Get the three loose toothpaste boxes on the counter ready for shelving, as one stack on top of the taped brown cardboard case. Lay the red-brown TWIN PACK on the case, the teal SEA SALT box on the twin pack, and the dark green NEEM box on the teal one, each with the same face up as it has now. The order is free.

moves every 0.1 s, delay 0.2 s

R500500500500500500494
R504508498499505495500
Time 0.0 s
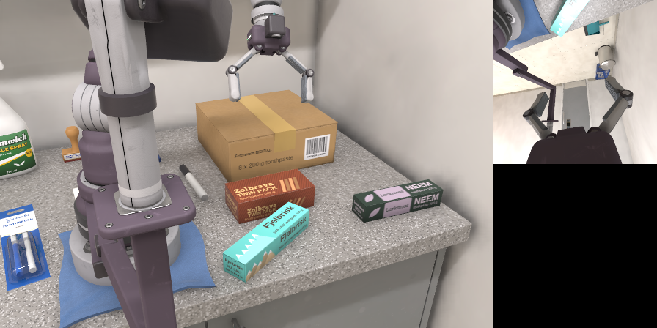C528 R506551392505582444596512526092e460513416

R511520495498512487500
R519537495500520478500
R524552499505526468500
R522561510513530464500
R517565524523532462500
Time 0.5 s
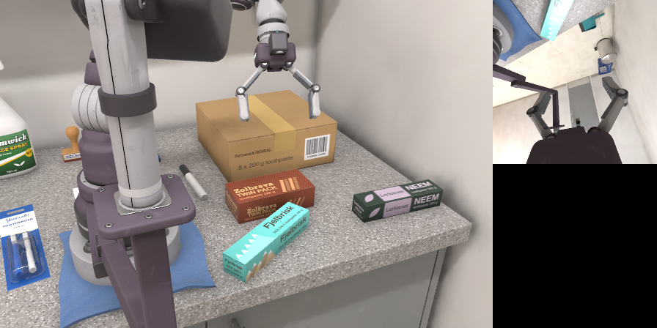C528 R510559391508581441599499512086e462513414

R508563538532533466500
R499558548540535470500
R489550555544537477500
R481541558547539484500
R477531557546538491500
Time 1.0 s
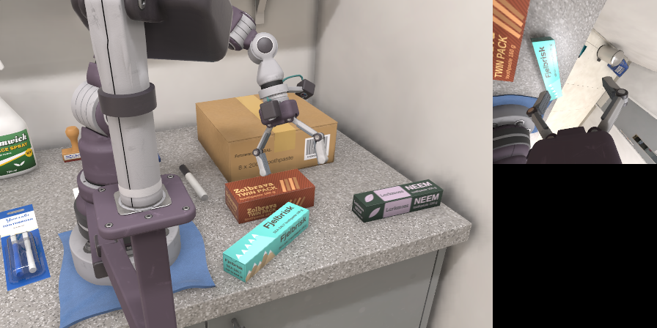C528 R515584402526589463582459460086e467512409

R475523553544536496500
R478516543536529499500
R483510532527522500500
R489505520517514501500
hold
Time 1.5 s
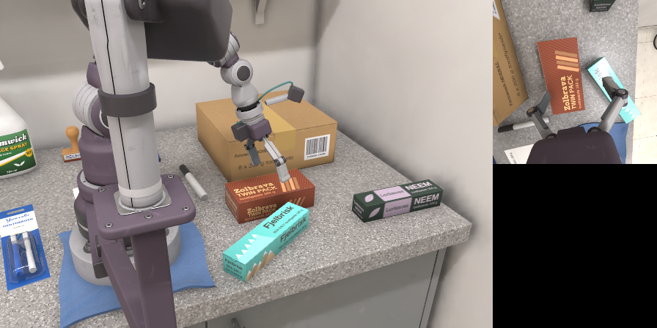C528 R507595422529595504545490411086e468512407

hold
hold
hold
R500501500
R502507501
R503514501
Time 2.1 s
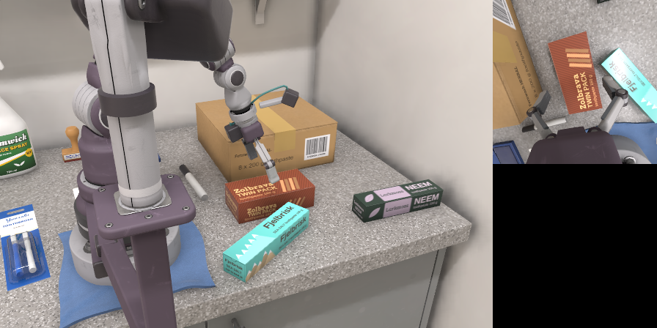C528 R505596426529595512537500407086e468511407

R504520501500500499500
R504522501
R504523501
R504523502
R503521502
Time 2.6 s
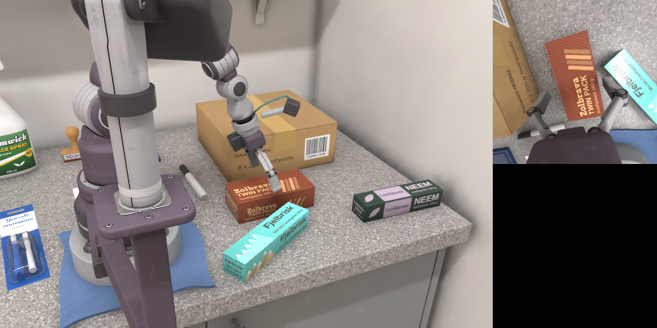C528 R506601426530595512537500407086e471515410

R503518501
R502512501
hold
R500502500
hold
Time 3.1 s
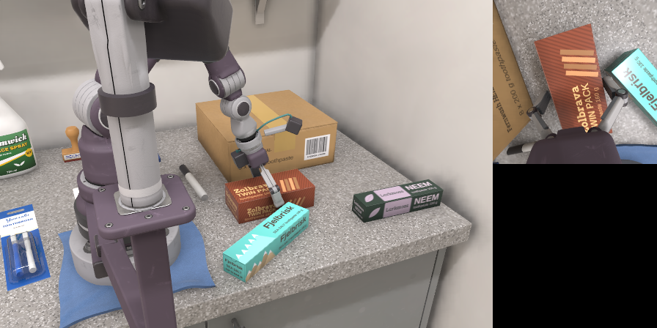C528 R507609427530595512537500407086e477520413

hold
R500500500500499500475
hold
hold
hold
hold
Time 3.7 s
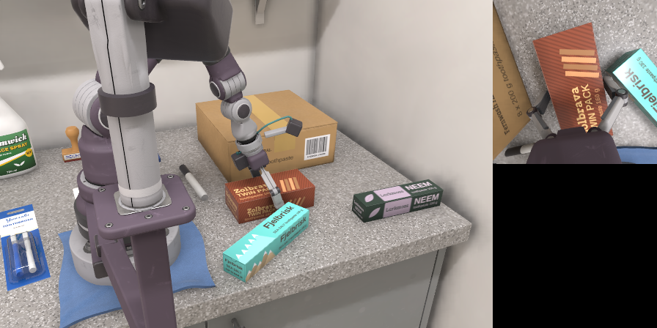C528 R507610427530595512538500407085e477521413

hold
hold
hold
R500493500
R500479500500499500500
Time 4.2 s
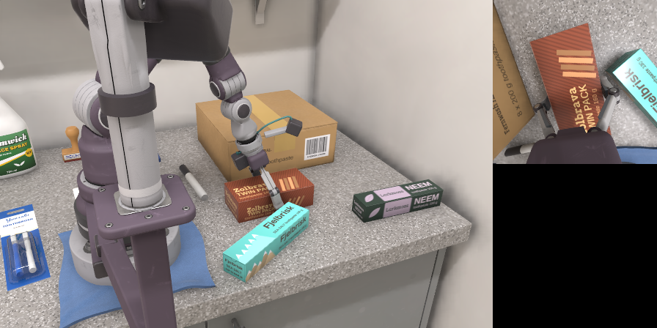C528 R507610427530595512538500407073e477521413

R500461501500498500500
R500446503500496500500
R500437509500494500500
R500434518500491500500
R500442532501487500500
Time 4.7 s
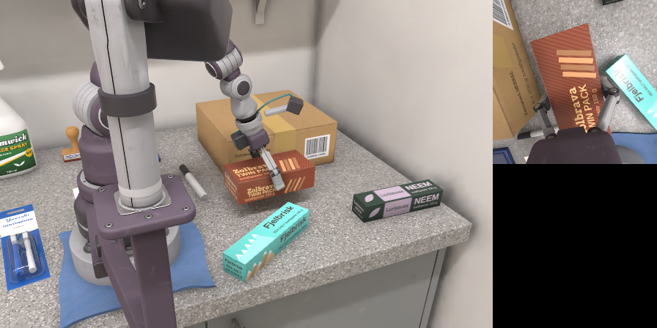C528 R507600427530595513540500408073e471514409

R500457548501482500500
R500472561500479500500
R499483568500478500500
R498489571501478500500
R498491573501478500500
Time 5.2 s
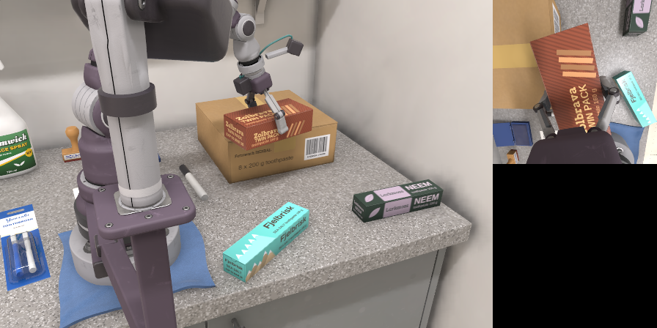C528 R507578444526595518559500419073e464510406

R498495569501479500500
R499501563501481500500
R499508548501485500500
R499513530
R499513515501495500500
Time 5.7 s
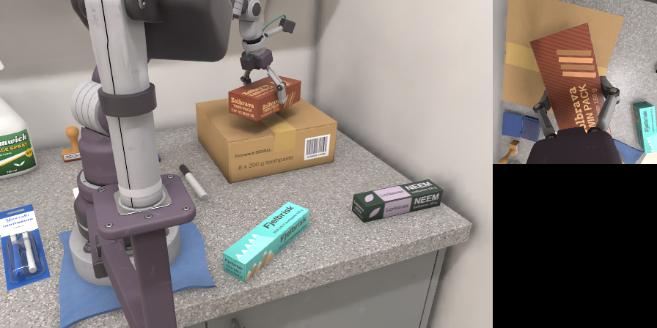C528 R507576469520595524578500437073e470520420

R500509506
hold
hold
R500500500
hold
